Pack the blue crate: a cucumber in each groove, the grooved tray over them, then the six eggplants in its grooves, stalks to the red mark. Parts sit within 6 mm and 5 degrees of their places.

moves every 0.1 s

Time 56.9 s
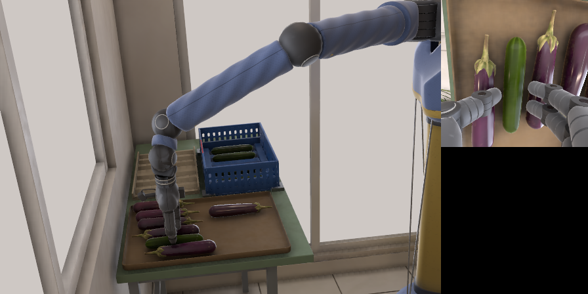C522 R446714602499599514492486599038t500469677i515529678m485529678e549579613

hold
R502501501
R502503501
R502504501
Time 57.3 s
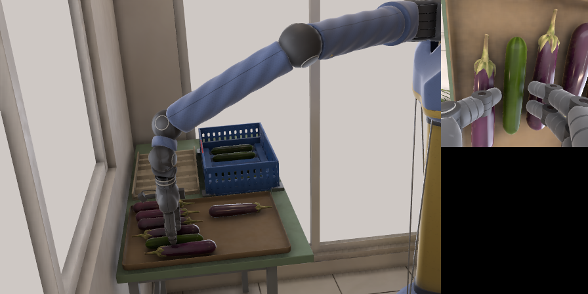C522 R446715602499599514491486599038t500469677i515529678m485529678e549580613

R502504502
R502504502
R502504501
R502504501
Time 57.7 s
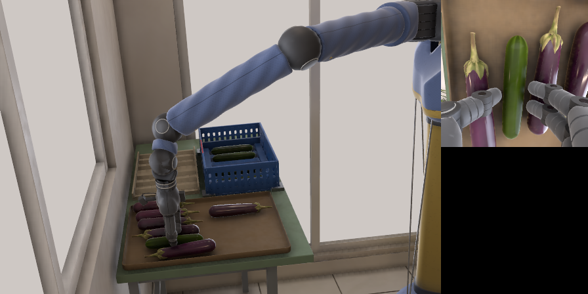C522 R446718602499599514491486599037t500469676i515529678m485529677e549582614

R502504501m500500501
R502504501m500501501
R502504502e493518508
R502503502e494518508
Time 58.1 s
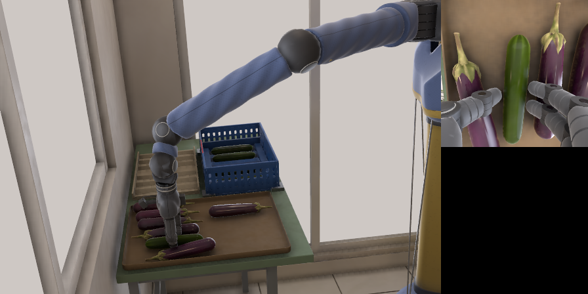C522 R446720602499599514491486599037t500469676i515529678m485529678e548585614

R502502502
hold
Rt500501500i500499500m500499500
Rt500505500i500496500m500495500
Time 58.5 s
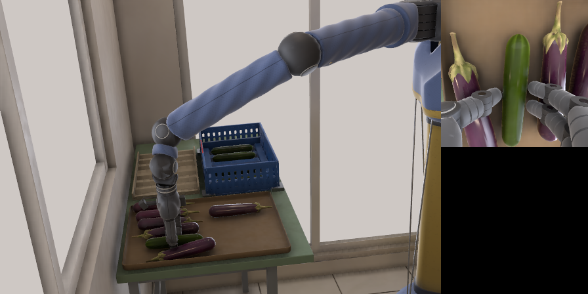C522 R446721602499599514492486599037t500469676i515529678m485529678e548586614

hold
R502498501t500505500i500496500m500495500
Rt500501500i500499500m500499500
Rt500504498i500498499m500497498
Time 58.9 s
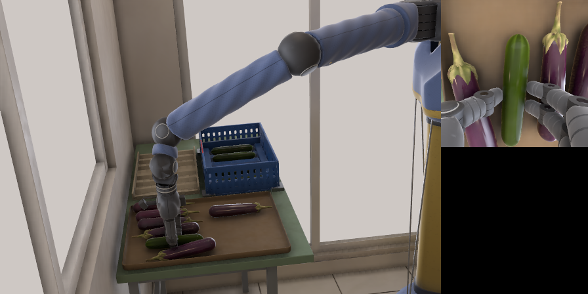C522 R446721602499599514491486599032t500472677i515527678m485526679e548586614

Rt500507497i500496498m500495498
Rt500508497i500495498m500494498
Ri500495499
hold
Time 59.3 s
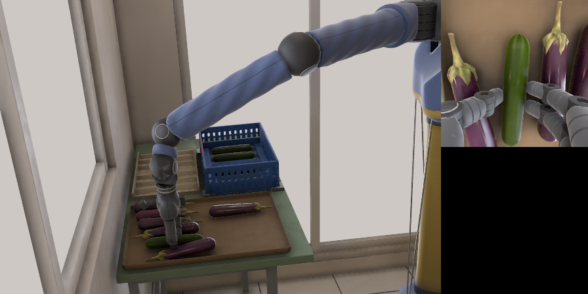C522 R446721602499599514491486599030t500473676i515526677m485526678e548586614

hold
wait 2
R503497501
hold
R503497501
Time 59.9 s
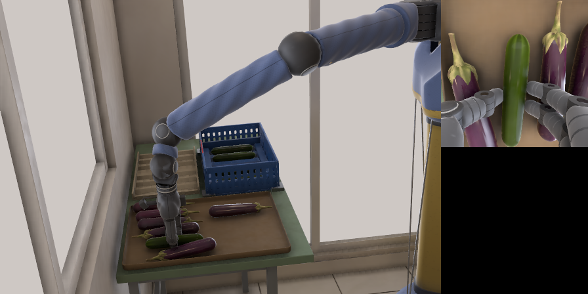C522 R446721602499599514491486599030t500473676i515526678m485526678e549586613

hold
hold
R502486500
R502473500
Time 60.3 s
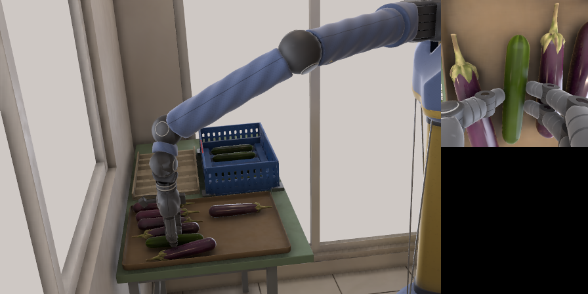C522 R446718602499599514492486599024t500477675i515524677m485523677e549584613

R503459499500500502500i500495499m500495499
R505452499500500503500t500504500i500497500m500496500
R507452505499500506500t500503500i500497500m500497500
R507463510499500507500t500499502i500498501m500498501
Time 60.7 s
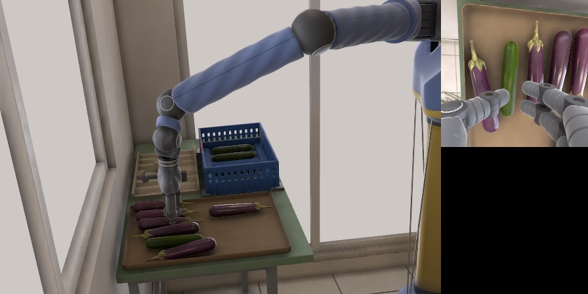C522 R447699603492599512492487599015t500482674i515520677m485519677e557570606

R505481507t500500502i500498501m500498501
Ri500497501m500498501
Rt500503501i500496501m500496501
Rt500504500i500496500m500496500
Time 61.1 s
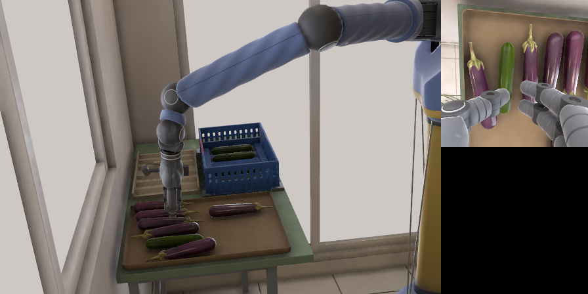C522 R447697604491599513493487599012t500482676i515517678m485516678e560567603

Rt500504500i500495500m500495500
Rt500504500i500494500m500495500
R502497501t500504500i500495500m500495500
Rt500504500i500495500m500495500
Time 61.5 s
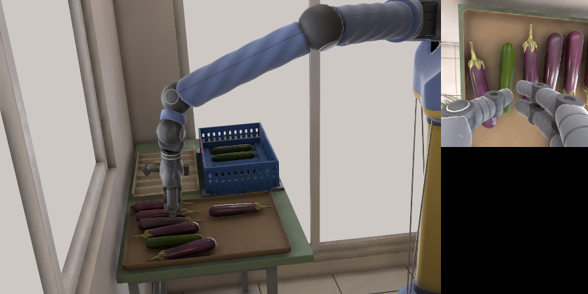C522 R448697604490599513493487599001t500487676i515511678m485511678e561567602

R501497501t500494500i500506500m500506500
R501489500t500485500i500516500m500516500
R501486498499500500500t500482500i500519500m500520500
R501500496498500500500
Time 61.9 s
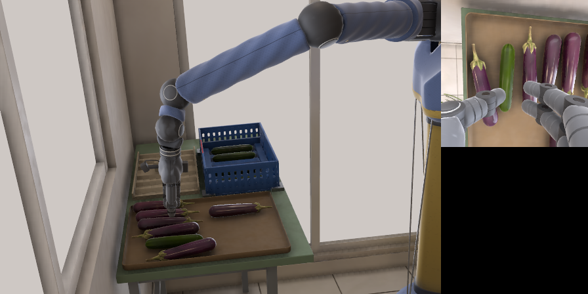C522 R447694603491599512493488599029t500473676i515525678m485525678e561565603

R500519495496501498500
R498528496496501494500
R497525498497501492500
R498513500
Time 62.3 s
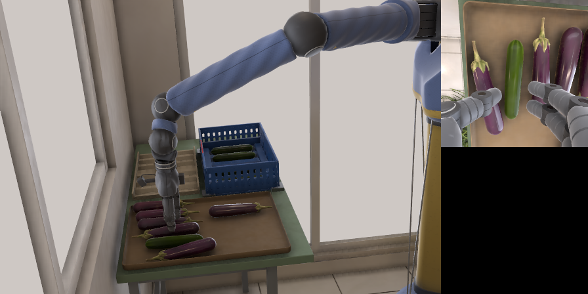C522 R446704601498600508493492599038t500469676i515529678m485530678e552572611

hold
R504496500499500500500
hold
R502501501501500500500
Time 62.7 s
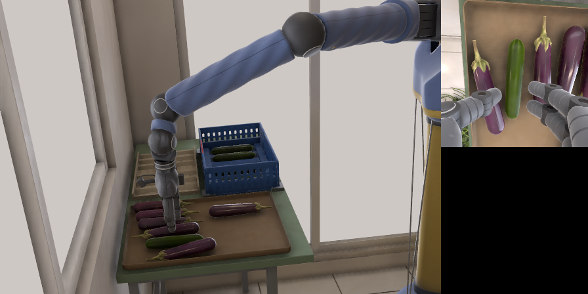C522 R446704601499600507493493599038t500469676i515529678m485530678e551572612

R501511500504500500500
R501521499507500500500
R502527499509500501500
R503528500508500501500
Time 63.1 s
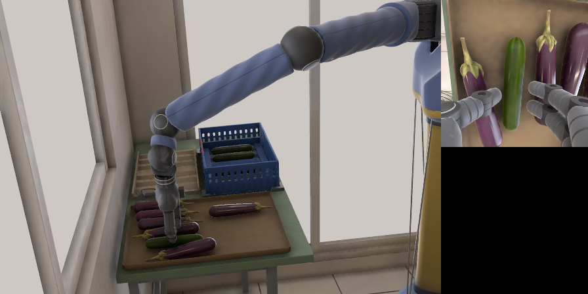C522 R446713601499599516493483598038t500469676i515530678m485530678e550582612

R503522501505500501500
R502515503
R503506503
hold
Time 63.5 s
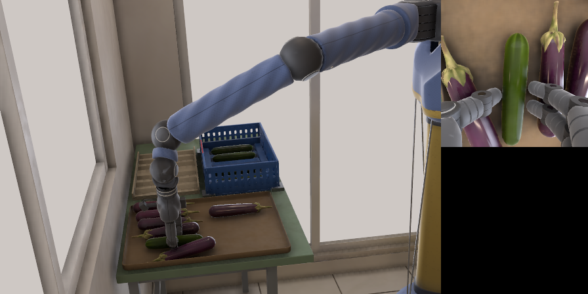C522 R446721602499598521494479598038t500469676i515530678m485530678e549589612

R502498501
Ri500499500m500499500
Rt500504501i500494500m500495500
hold
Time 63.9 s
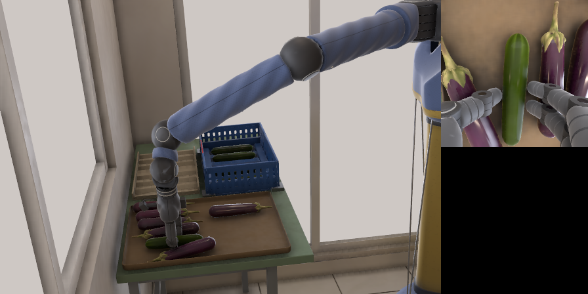C522 R446721602498598521494479598036t500470676i515528678m485529678e549589612

Rt500505500i500494500m500495500
Rt500501500i500499500m500495500
R503498501t500504499i500497499m500498499
Rt500507497i500495498m500496498
Rt500510497i500493498m500495498
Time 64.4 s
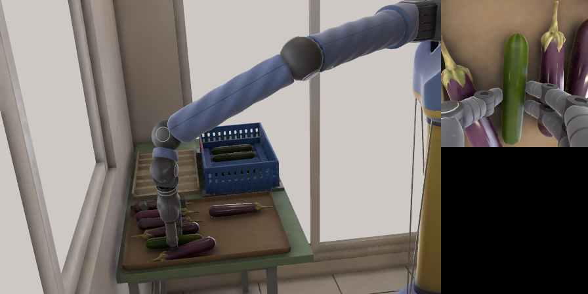C522 R446721602498598521494479598030t500473677i515525678m485525678e550589612

hold
Ri500493498
hold
Rm500494499
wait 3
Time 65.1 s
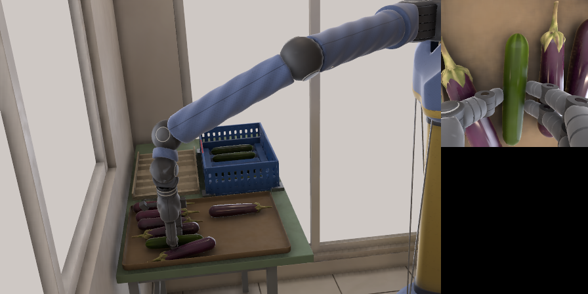C522 R446721602498598521494479598029t500474677i515525678m485525678e550589612

hold
R502498502
hold
hold
R502496501
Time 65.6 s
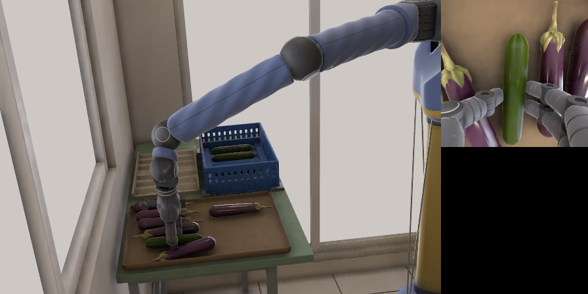C522 R446721602498598521494479598029t500474677i515525678m485525678e550589612

R502486500
R503474499
R506461501499499504500e513475485
R509452507498499509500e531465470
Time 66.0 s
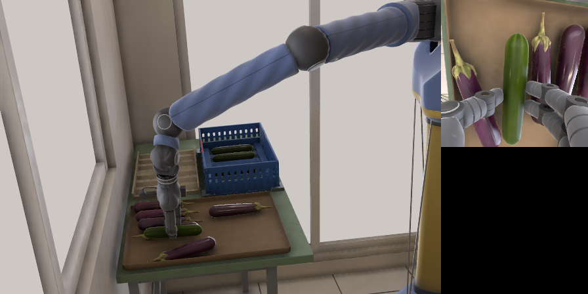C522 R447709602494598519493480598029t500474677i515525678m485525678e554581608

R513452515498500512500
R515457525498500514500
R516465535498500516500
R517469542498500517500
